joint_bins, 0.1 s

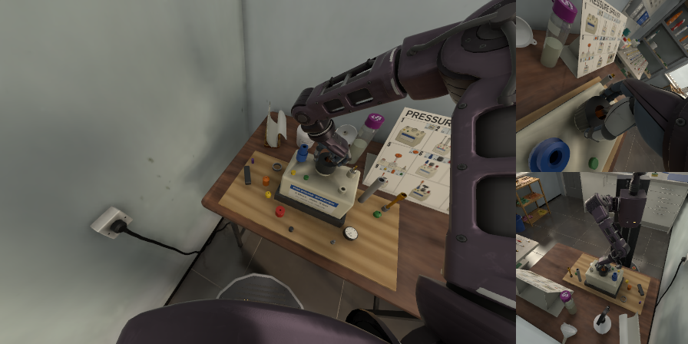R joints 120 12 -144 94 107 -81 155, 496 -159 201, 0 0 -100, -6 -100 0, 55, tips 14 6 105, 20 73 105, 5 73 106, -9 35 47, -18 35 42. Torso joints 648. Base. Camera 124 7 611, 59 8 -80, 12 -99 0

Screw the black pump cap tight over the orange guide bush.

131 130 127 137 117 134 121 192 128 127 128 128 129 128 128 129 128 128 128 128 128 128 128 128 128 128 128
